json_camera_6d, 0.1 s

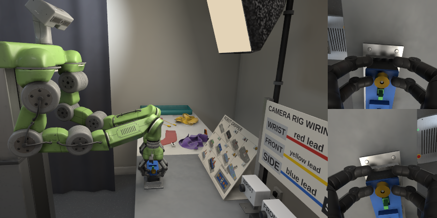R -50 312 1007, -2 97 25, -100 -3 4, 29, tips 19 -23 131, 18 22 130, -18 22 130, -18 -23 130. L -67 267 1181, -2 97 24, 99 -2 15, 29, tips 18 23 131, 18 -22 131, -18 -22 130, -18 22 130. Base. Camera 604, 2 -97 -25
{"right": {"position": [-0.050, 0.312, 1.007], "rotation": [-0.042, 0.246, -0.968, -0.999, -0.025, 0.037], "gripper": 0.029, "thumb": [0.019, -0.023, 0.131], "index": [0.018, 0.022, 0.130], "middle": [-0.018, 0.022, 0.130], "ring": [-0.018, -0.023, 0.130]}, "left": {"position": [-0.067, 0.267, 1.181], "rotation": [-0.153, -0.240, 0.959, 0.988, -0.019, 0.153], "gripper": 0.029, "thumb": [0.018, 0.023, 0.131], "index": [0.018, -0.022, 0.131], "middle": [-0.018, -0.022, 0.130], "ring": [-0.018, 0.022, 0.130]}, "base": [0.000, 0.000, 0.000]}

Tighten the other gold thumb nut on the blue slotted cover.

{"right": {"position": [-0.043, 0.311, 1.008], "rotation": [0.384, 0.235, -0.893, -0.923, 0.080, -0.376], "gripper": 0.028, "thumb": [0.019, -0.019, 0.131], "index": [0.018, 0.021, 0.130], "middle": [-0.018, 0.021, 0.131], "ring": [-0.018, -0.021, 0.131]}, "left": {"position": [-0.075, 0.268, 1.178], "rotation": [-0.555, -0.208, 0.806, 0.832, -0.119, 0.542], "gripper": 0.027, "thumb": [0.018, 0.019, 0.131], "index": [0.018, -0.020, 0.131], "middle": [-0.018, -0.021, 0.131], "ring": [-0.018, 0.021, 0.131]}, "base": [0.000, 0.000, 0.000]}
